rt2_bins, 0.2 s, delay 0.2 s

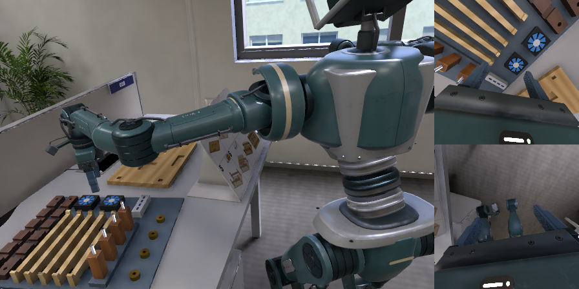R 326 -133 209, 0 0 -100, 0 -100 0, 110. L 257 700 138, 0 0 -100, 100 7 0, 79. Base. Camera -609 477 605, 89 -16 -43, -22 -97 -9

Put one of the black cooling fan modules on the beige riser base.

0 128 128 128 128 128 128 0 139 124 113 128 129 100 83 128 128 128
